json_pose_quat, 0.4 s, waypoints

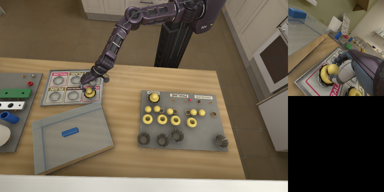R 143 -810 66, 10 -18 -98, -24 -96 15, 27, tips 11 18 104, 20 58 105, 5 58 105, -8 35 49, -18 34 45. Base. Camera 628 -788 770, -39 29 -87, 48 87 7
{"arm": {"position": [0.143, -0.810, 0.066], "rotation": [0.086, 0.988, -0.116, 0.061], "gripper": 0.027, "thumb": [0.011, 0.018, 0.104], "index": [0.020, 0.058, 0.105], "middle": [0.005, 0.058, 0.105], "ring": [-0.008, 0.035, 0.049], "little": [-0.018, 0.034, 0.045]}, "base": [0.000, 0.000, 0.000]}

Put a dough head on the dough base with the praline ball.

{"arm": {"position": [0.143, -0.809, 0.065], "gripper": 0.013, "thumb": [0.012, 0.022, 0.104], "index": [0.020, 0.056, 0.105], "middle": [0.005, 0.055, 0.104], "ring": [-0.008, 0.035, 0.050]}}
